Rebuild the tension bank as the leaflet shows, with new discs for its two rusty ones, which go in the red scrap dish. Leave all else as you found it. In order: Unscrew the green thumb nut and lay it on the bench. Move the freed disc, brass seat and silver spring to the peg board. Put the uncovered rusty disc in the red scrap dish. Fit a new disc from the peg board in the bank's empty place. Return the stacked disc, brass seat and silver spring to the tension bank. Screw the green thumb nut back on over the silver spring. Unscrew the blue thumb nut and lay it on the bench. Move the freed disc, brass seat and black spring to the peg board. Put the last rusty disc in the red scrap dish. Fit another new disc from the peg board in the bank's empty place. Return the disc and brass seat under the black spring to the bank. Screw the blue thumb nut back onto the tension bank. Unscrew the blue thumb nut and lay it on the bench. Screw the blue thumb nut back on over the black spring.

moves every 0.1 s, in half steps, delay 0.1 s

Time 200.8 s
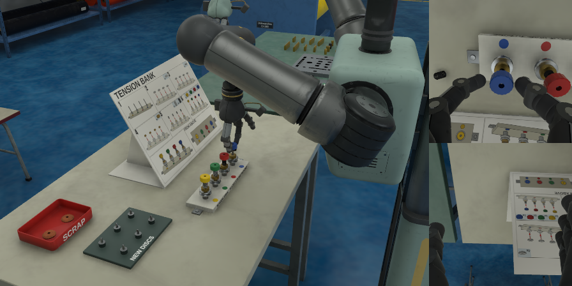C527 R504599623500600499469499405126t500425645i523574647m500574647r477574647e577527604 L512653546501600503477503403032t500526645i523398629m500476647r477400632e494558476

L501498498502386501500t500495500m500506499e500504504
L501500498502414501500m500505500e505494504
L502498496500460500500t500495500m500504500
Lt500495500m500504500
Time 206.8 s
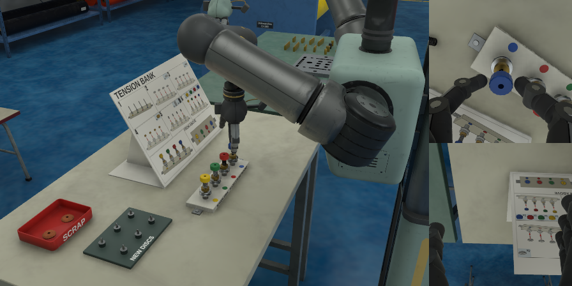C527 R504598623499600499469499405126t500425645i523574647m500574647r477574647e577527604 L512653546499600503529503404026t500523645i523398629m500479647r477399631e493560476

Lt500499500m500506500
L502498496502496501500t500498499m500503499
Lt500495498i500504503m500507497r500500499
Li500506505r500502502
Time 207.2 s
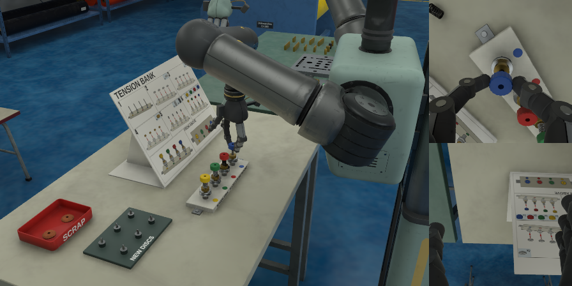C527 R504599623500600499469499405126t500425645i523574647m500574647r477574647e577527604 L512653546498600504547504412022t500521645i523398629m500481647r477400632e493561476

L501498498500510500500t500494498i500506505m500508497r500503503e506492502
L501498498500550500500i500505504r500503502e508482501
L502498496500594500500i500506504
L502498496500614500500i500507504r500503502
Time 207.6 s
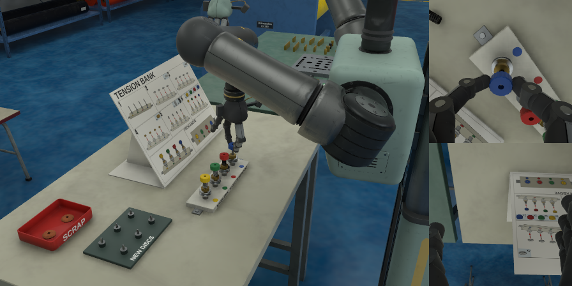C527 R504598623499600499469499405126t500425645i523574647m500574647r477574647e578527604 L512654546499600504523504403021t500521645i523405635m500482647r477405636e494558476

L501498498500620500500i500505504r500505503e514474502
L501498498500620500500
L501498498500618500500i500503502r500505503e522470509
L500498500500620500500
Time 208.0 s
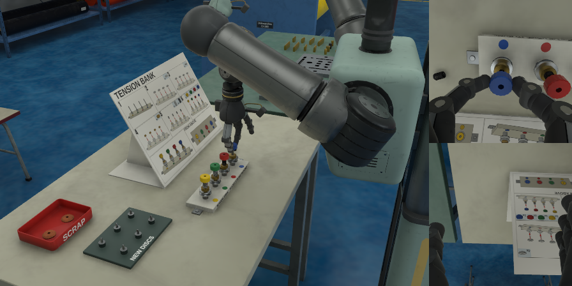C527 R504599623500600499469499405126t500425645i523574647m500574647r477574647e577527604 L512654546502600503448504415021t500521645i523409638m500482647r477409638e496553476

L500498500500618500500i500503502r500503502
L500498500500616500500e530470517
L502498501500618500500
L502498501500616500500
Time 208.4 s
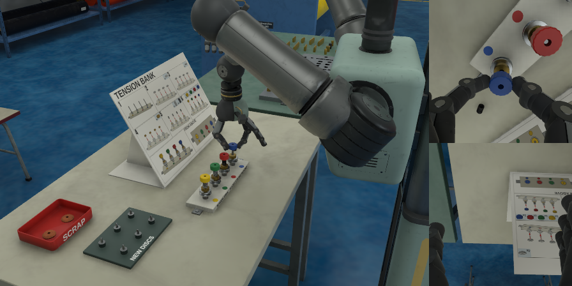C527 R504598623500600500469499405126t500425645i523574647m500574647r477574647e577527604 L512654546504600499400504500021t500521645i523413641m500482647r477413640e504545480

L502498501500618500500e538472518
L502498501502616501500
L503498499502618501500
L504498500500616500500
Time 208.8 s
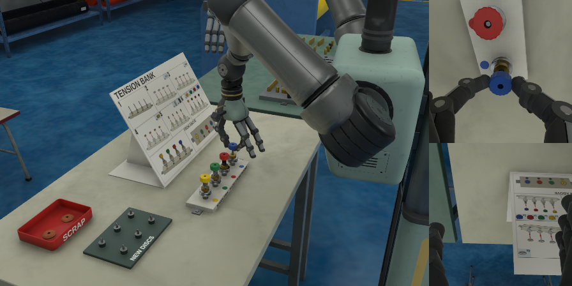C527 R504599623500600499469499405126t500425645i523574647m500574647r477574647e577527604 L512654546502600497437503578021t500520645i523413641m500482647r477413641e512538483

L504498500498614499500e529486514
L503498499500612500500e508496506
L503498499501612498500e501498503
L503498497501612498500e501500503
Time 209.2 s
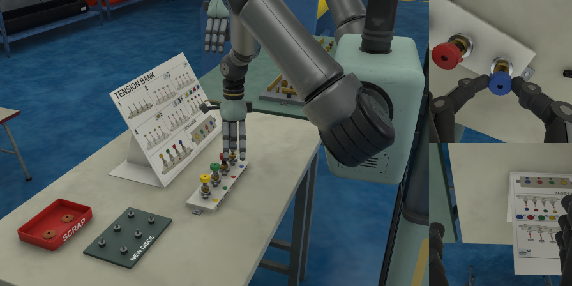C527 R504598623500600499469499405126t500425645i523574647m500574647r477574647e577527604 L512654546499600496519504598021t500520645i523413641m500481647r477413641e516536484

L505498498500612500500e500502500
L503498497500614500500e497502497
L503498497500612500500e501496498
L503498497500612500500e499498497
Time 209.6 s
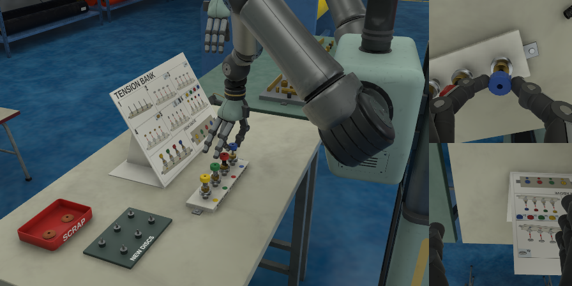C527 R504599623500600499469499405126t500425645i523574647m500574647r477574647e577527604 L512654546497600498586504550021t500520645i523413641m500481647r477413641e516535484

L502498496500612500500
L502498496500598500500t500498500m500504499e503494497
L502498496500572500500t500501500m500501500e492504494
L502498496500514500500m500499500
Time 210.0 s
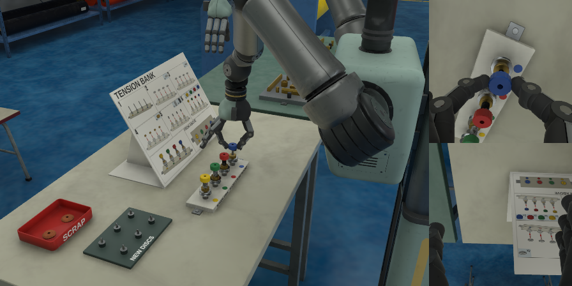C527 R504598623500600499469499405126t500425645i523574647m500574647r477574647e577527604 L512654546496600501598504482021t500520645i523413641m500481647r477413641e517534483

L501498498500446500500
L501498498500402500500t500501500m500499500
L501500498502390501500t500502500m500499500
L501500498502388501500t500505500m500495500
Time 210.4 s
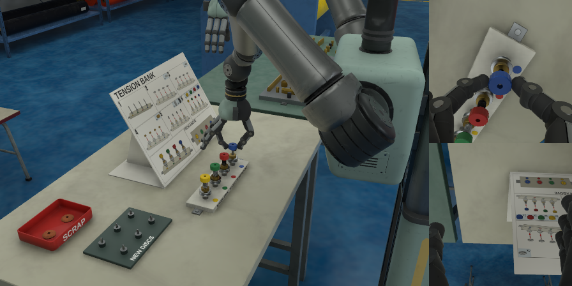C527 R504598623499600499469499405126t500425645i523574647m500574647r477574647e577527604 L512654546496600500599504509024t500521645i523413641m500480647r477413641e513537482

L501498498500386500500t500505500
L503498499500386500500t500503500i500495497r500496497
L503498499500386500500i500490493r500490493
L501498498500388500500i500489492m500500499r500488492
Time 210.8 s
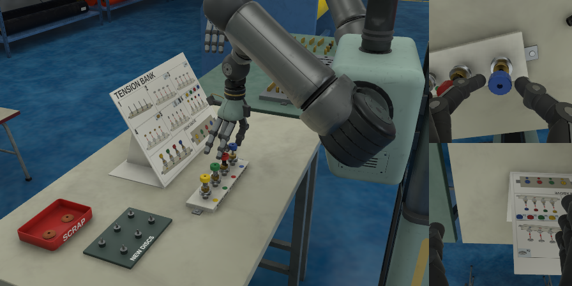C527 R504599623499600499469499405126t500425645i523574647m500574647r477574647e577527604 L512654546498600497548504588033t500526645i523411640m500475647r477411639e505546482

L502498496500390500500i500490492r500491493e479526498
L502500496500388500500i500493494r500494495
L501498498499388502500r500497497
L501500498499388502500i500497498r500498498e481526494
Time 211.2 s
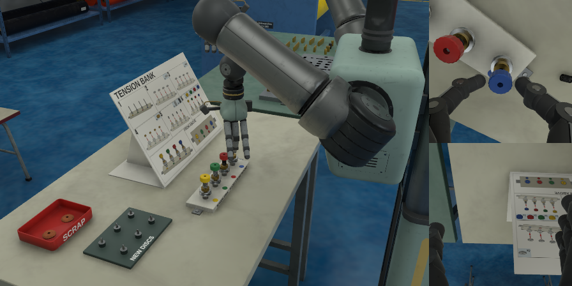C527 R504598623499600499469499405126t500425645i523574647m500574647r477574647e577527604 L512654546501600496466504594033t500526645i523400631m500475646r477402633e499553480

L502500496500390500500
L502498496500390500500
L502498496500388500500r500495495e482524490
L501498498500388500500e488516493
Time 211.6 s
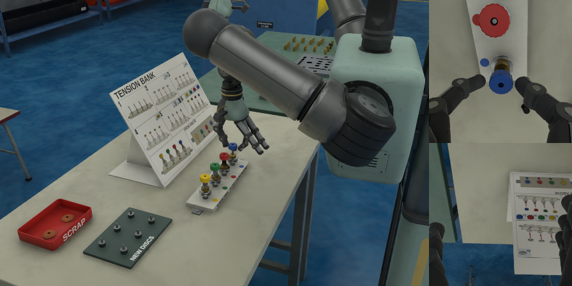C527 R504599623499600499469499405126t500425645i523574647m500574647r477574647e577527604 L512654546504600498407504537033t500526645i523397629m500475646r477403634e495558478

L501498498500386500500r500494495e494504493
L502498496500388500500e494504493
L502498496501388503500e496500494
L503500497502388501500e497504497
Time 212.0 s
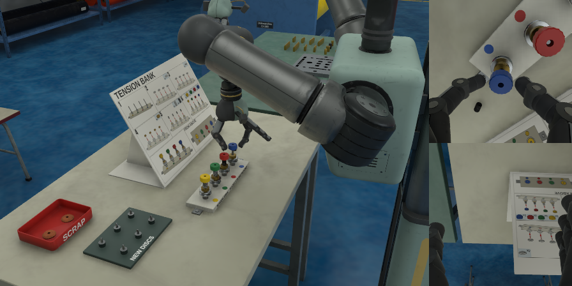C527 R504598623499600499469499405126t500425645i523574647m500574647r477574647e578527604 L512654546504600501411504454033t500526645i523397629m500475646r477399631e494559476

L503498497500386500500e497504497
L502498496500386500500e498502499
L501498498500388500500e500500500
L501498498500388500500t500496500m500503500e503498503
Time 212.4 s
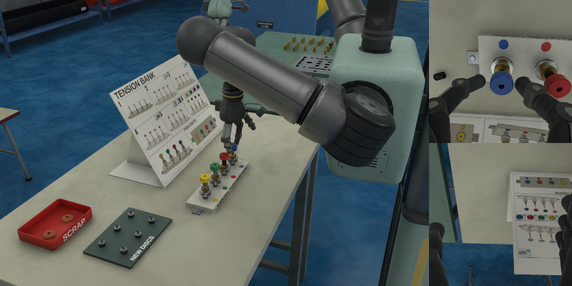C527 R504598623500600499469499405126t500425645i523574647m500574647r477574647e577527604 L512654546501600503477503403033t500526645i523397629m500475646r477398629e493559476

L503498497502386501500t500495500m500504500e500506504
L503498497502412501500t500495500m500504500
L502500496500458500500t500495500m500504500
L501500498500490500500t500495500m500504500
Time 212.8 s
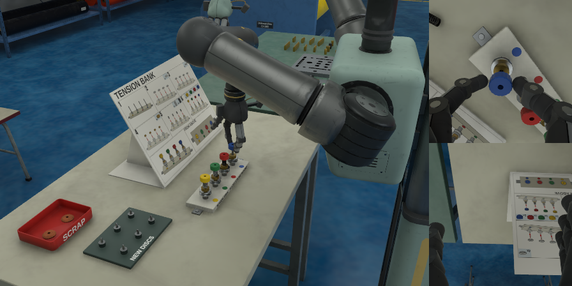C527 R504599623499600499469499405126t500425645i523574647m500574647r477574647e577527604 L512654546499600503546504411025t500522645i523397629m500479646r477398629e493560476

Lt500499500m500504500
L501498498t500498499m500502499
L501498498500528500500t500495498i500502502m500506498r500502502
L501500498500574500500i500505504r500505504
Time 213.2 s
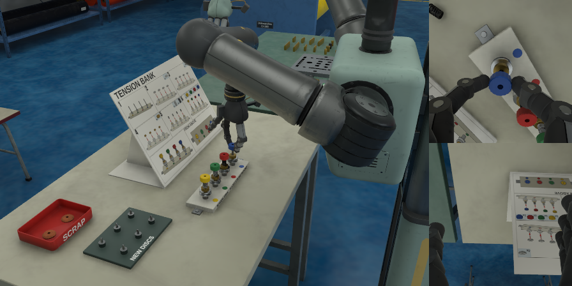C527 R504598623499600500469499405126t500425645i523574647m500574647r477574647e577527604 L512654546499600503545503411022t500521645i523397629m500481646r477398629e493560476

L501500498500606500500i500506505r500506505e510474498
L501498498500614500500i500506505r500505504
L501498498500618500500i500506505r500506505
L500498500500618500500i500505504r500506504e517472505
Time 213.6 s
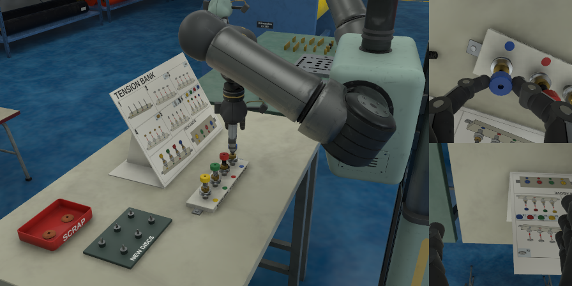C527 R504598623499600500469499405126t500425645i523574647m500574647r477574647e577527604 L512654546501600503469503405021t500520645i523404635m500481646r477404635e496555476

L500498500500616500500i500502501r500503502
L500498500500618500500e526470511
L502498501501618498500r500503502
L502498501500616500500
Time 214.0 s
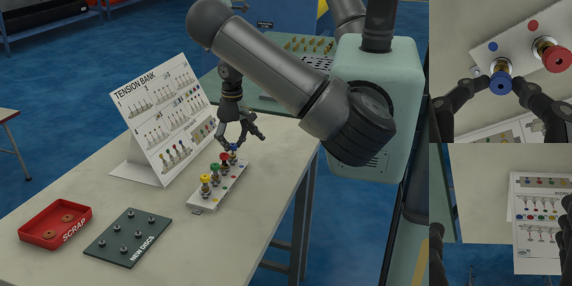C527 R504599623500600499469499405126t500425645i523574647m500574647r477574647e577527604 L512654546503600501407503464021t500520645i523410639m500481646r477408638e501548478

L502498501500618500500e535468519
L502498501500618500500
L502498501500618500500
L503498499500616500500e540472519
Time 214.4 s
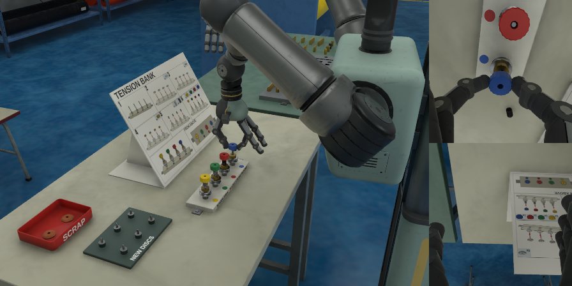C527 R504599623500600499469499405126t500425645i523574647m500574647r477574647e577527604 L512654546503600497413504550021t500520645i523411640m500481646r477411640e508541482

L504498500501618498500
L504498500501616498500
L504500500500592500500e516492509
L503498497500544500500
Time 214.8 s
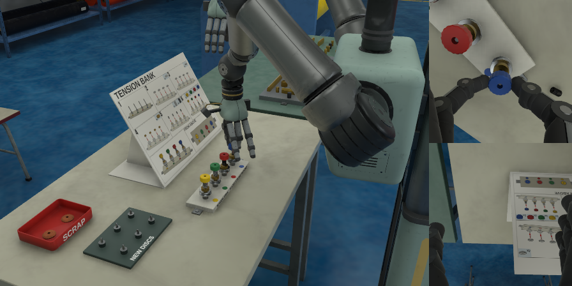C527 R504599623500600499469499405126t500425645i523574647m500574647r477574647e577527604 L512654546500600496482504598021t500520645i523411640m500480646r477411640e515537484

L503498497
hold
hold
hold
hold
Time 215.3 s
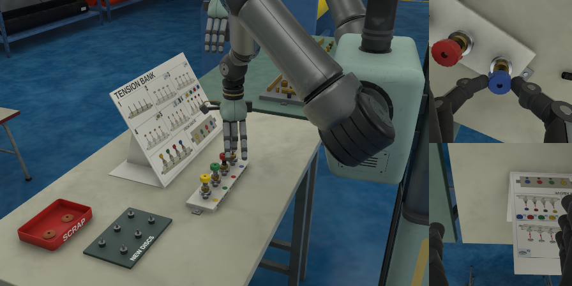C527 R504599623500600499469499405126t500425645i523574647m500574647r477574647e577527604 L512654546500600496492504600022t500520645i523411640m500480646r477411640e515537484

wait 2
L503498497502516501500e489510500
L503498497502534501500e480516496
L502500496500540500500t500496499e483516499
L501500498500538500500t500497499i500494496m500505498r500500499
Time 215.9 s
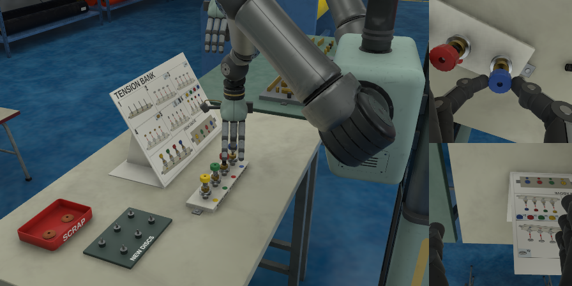C527 R504598623499600499469499405126t500425645i523574647m500574647r477574647e577527604 L512654546499600496512504599022t500520645i523411640m500480646r477411640e512539483

L501500498500538500500r500499499e503502503
L502498496500540500500i500494496e495506502
L502498496500538500500m500505499
L501498498500538500500
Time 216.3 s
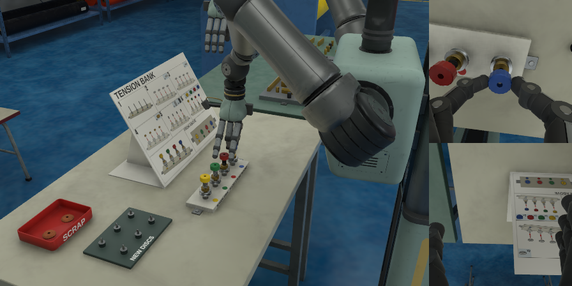C527 R504598623499600499469499405126t500425645i523574647m500574647r477574647e577527604 L512654546499600497538504593021t500520645i523406637m500481646r477410639e512539483

L501498498500538500500
L503498497500538500500e500502500
L503498497502538501500e490510498
L501498498502540501500
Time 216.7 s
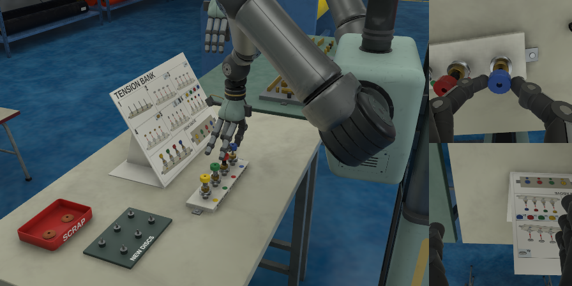C527 R504599623499600499469499405126t500425645i523574647m500574647r477574647e577527604 L512654546498600497563504578022t500520645i523406637m500480646r477410639e513538484

L499498497500540500500
L500498500500538500500
L500498500500538500500e494506500
L501500498500538500500
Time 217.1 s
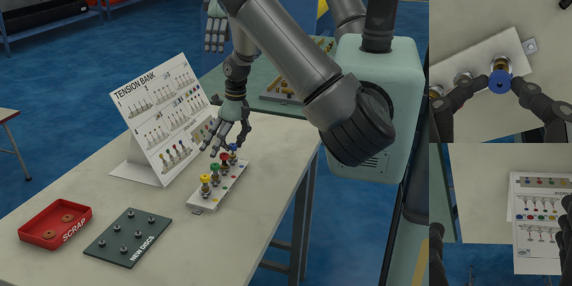C527 R504598623499600499469499405126t500425645i523574647m500574647r477574647e577527604 L512654546497600498583504556022t500520645i523406637m500480646r477410639e514537483

L501500498500538500500i500498498r500499499
L503498497500538500500
L503498497500540500500e498502499
L503498497502540501500e484510496
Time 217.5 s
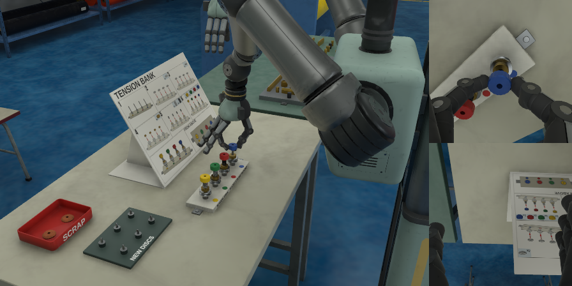C527 R504599623500600499469499405126t500425645i523574647m500574647r477574647e577527604 L512654546497600499595504530021t500520645i523408638m500481646r477410638e514537483

L501498498502538501500
L501498498500538500500
L501498498500538500500
L502498496500538500500
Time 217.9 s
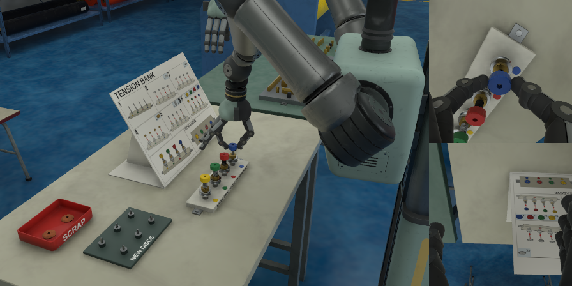C527 R504599623500600499469499405126t500425645i523574647m500574647r477574647e577527604 L512654546496600500600504497022t500520645i523409638m500480647r477409638e513537482

L502498496500540500500
L502498496500538500500
L502498496500538500500
L502500496500536500500
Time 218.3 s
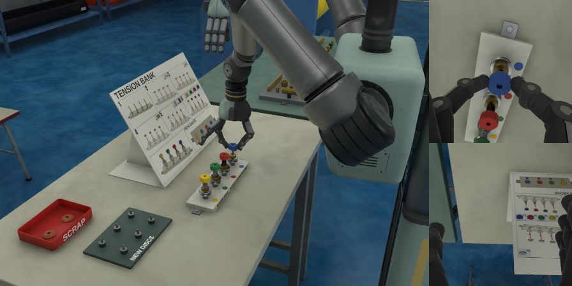C527 R504598623500600499469499405126t500425645i523574647m500574647r477574647e577527604 L512654546497600501595504468021t500520645i523409638m500481646r477409638e515535482

L501500498500522500500
L503498499i500496497m500506498r500501501
hold
hold
L501498498500496500500t500499500i500498499m500503499
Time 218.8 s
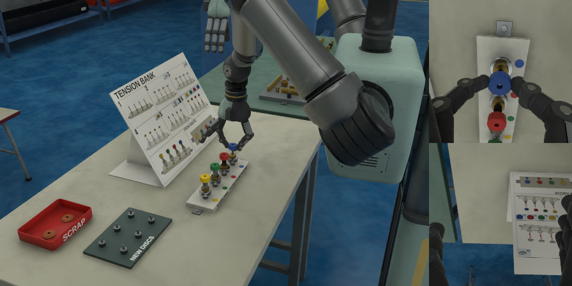C527 R504599623500600499469499405126t500425645i523574647m500574647r477574647e577527604 L512654546497600502591503459021t500520645i523408638m500481646r477410638e516534482

L502498496500488500500t500499500i500501501m500499500r500499499
L503498497502454501500t500501500
L503498499502420501500m500499500
L501500498500400500500t500502500m500499500
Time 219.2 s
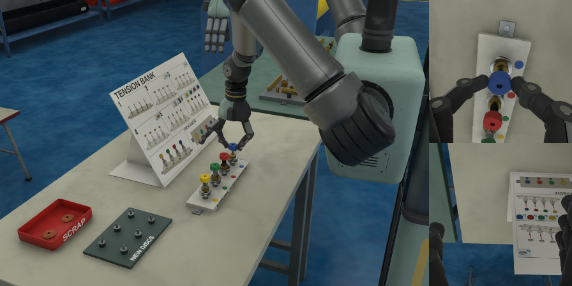C527 R504599623499600499469499405126t500425645i523574647m500574647r477574647e577527604 L512654546496600501598504483024t500520645i523408638m500479647r477409638e513536482

L501500498500396500500t500502500
L501498498500396500500t500504500m500497500
L502498496500396500500i500498498m500498500r500498499
L501498498500394500500t500503500i500494495m500498500r500494496
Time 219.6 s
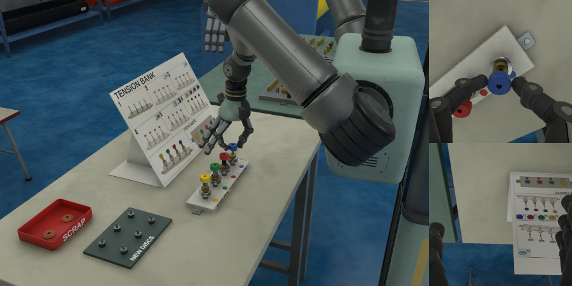C527 R504599623500600499469499405126t500425645i523574647m500574647r477574647e577527604 L512654546497600498587503549027t500523645i523409638m500478647r477409638e509541482

L501498498500396500500t500502500i500492493r500492494
L501500498500394500500i500492493r500492494
L502500496499394502500t500498500i500493494m500502500r500493495e482528501
L503498497499392502500t500495500m500505500
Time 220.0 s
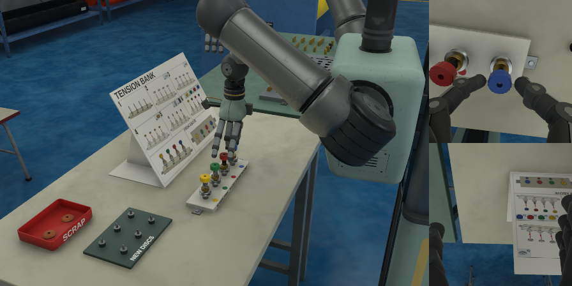C527 R504599623499600499469499405126t500425645i523574647m500574647r477574647e577527604 L512654546499600497525503597032t500525645i523402633m500476647r477401632e503548481

L501498498502404501500
L501498498500438500500t500495500m500505500
Lt500495500m500505500
Lt500500499m500502500
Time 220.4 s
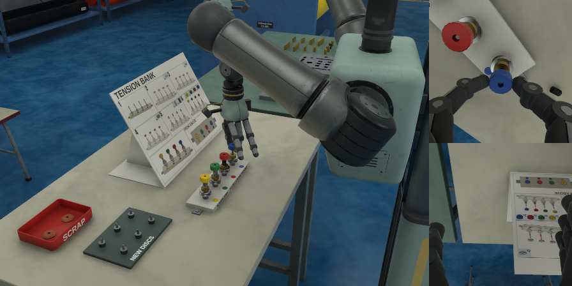C527 R504598623500600499469499405126t500425645i523574647m500574647r477574647e577527604 L512654546502600496458504591022t500521645i523397629m500481647r477399630e499553481

Lt500497499i500502502m500505498r500499499
L502500496500502500500t500496498i500505504m500507497r500502502
L502500496502516501500t500495499i500506505r500504504
L501498498502532501500i500506505r500505504
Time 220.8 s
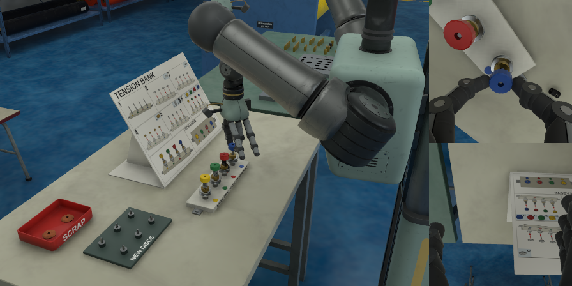C527 R504599623499600499469499405126t500425645i523574647m500574647r477574647e577527604 L512654546501600496460504592021t500521645i523400631m500482646r477400632e499553480

L501498498500538500500i500506505r500504503
L503498499500536500500i500507505r500504503
L502498496500486500500i500507504r500504503
hold
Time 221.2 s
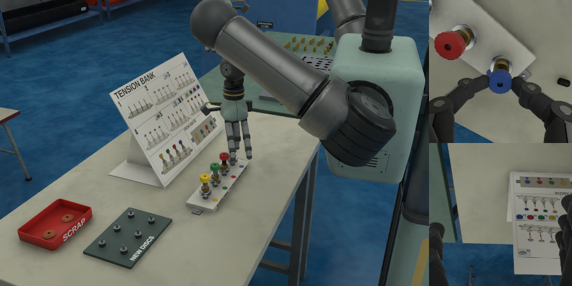C527 R504598623499600499469499405126t500425645i523574647m500574647r477574647e577527604 L512654546500600496482504598021t500520645i523408637m500481646r477406636e500552481

Li500504502r500503502
hold
hold
L501498498502496501500t500498499i500500501m500503499
L501498498502492501500t500499500i500499499m500500501r500499499
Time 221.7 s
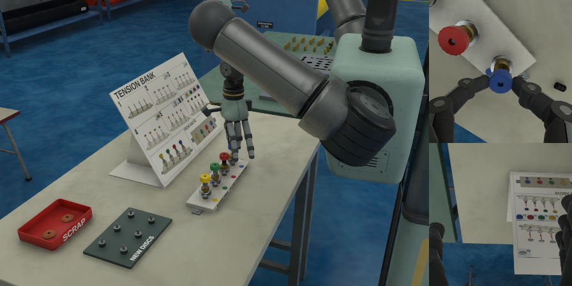C527 R504599623500600499469499405126t500425645i523574647m500574647r477574647e577527604 L512654546501600496471504596021t500520645i523413640m500482646r477409639e500552481

L502498496500496500500t500501500m500499500
hold
L501500498500502500500t500501500m500499500
Lt500502500m500498500
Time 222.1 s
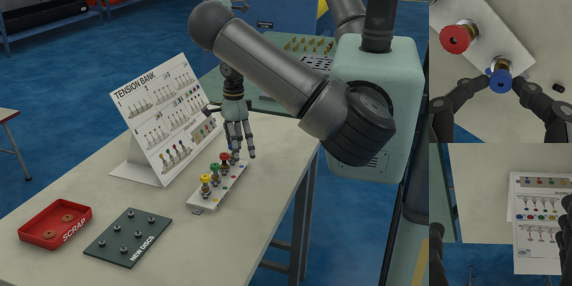C527 R504599623500600499469499405126t500425645i523574647m500574647r477574647e577527604 L512654546501600497468503595023t500522645i523412639m500480647r477409638e499553480

Lt500505500m500496500
Li500499500r500499500
Li500492496r500494496
L502496496i500489493r500492494
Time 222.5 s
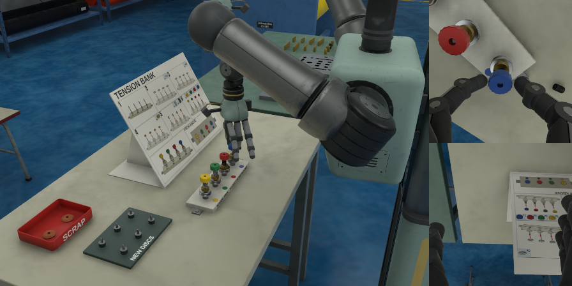C527 R504599623500600499469499405126t500425645i523574647m500574647r477574647e577527604 L512654546501600497469503595031t500526645i523411639m500477647r477407637e499553480

L502478496i500491493m500499500
L502458496500498500500i500494495m500499500r500496496
L496448494500484500500t500504500i500496496m500495500r500496497
L487446490500466500500t500507500i500497498m500492500r500496497
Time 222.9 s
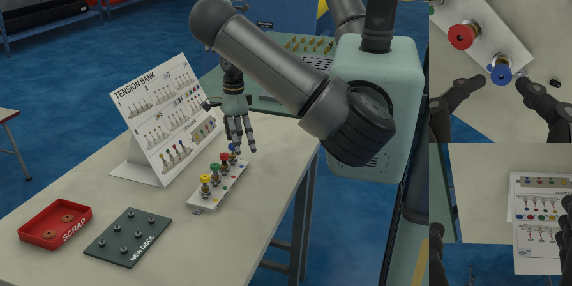C527 R504599623499600499469499405126t500425645i523574647m500574647r477574647e577527604 L512646546501600497464503593035t500527645i523399631m500475647r477401633e500549478

L476450486500438500500t500510500m500490500e497484477
L466454482500412500500t500511500i500499499m500489500e499478471
L464454478500400500500t500512500m500489500e502474470
L464454478500400500500t500512500m500488500e500478470
